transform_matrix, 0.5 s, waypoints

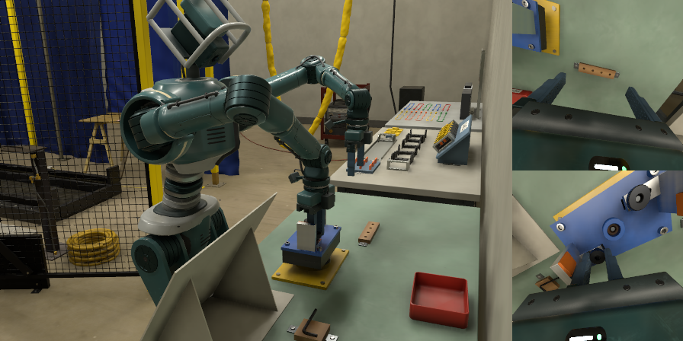R 406 -45 941, 1 1 -100, 26 97 1, 25. L 434 259 1042, 0 0 -100, 0 100 0, 110. Base. Camera 755 -1127 1434, -41 87 -27, 91 42 -3
right matrix: -0.966 0.257 0.006 0.406 0.258 0.966 0.011 -0.045 -0.003 0.012 -1.000 0.941; gripper: 0.025
left matrix: -1.000 -0.005 0.002 0.434 -0.005 1.000 -0.003 0.259 -0.002 -0.003 -1.000 1.042; gripper: 0.110
base: 0.000 0.000 0.000

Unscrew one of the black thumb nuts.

right matrix: -0.618 -0.786 0.005 0.407 -0.786 0.618 0.010 -0.045 -0.011 0.002 -1.000 0.941; gripper: 0.000
left matrix: -1.000 -0.005 0.001 0.434 -0.005 1.000 -0.002 0.259 -0.001 -0.002 -1.000 1.042
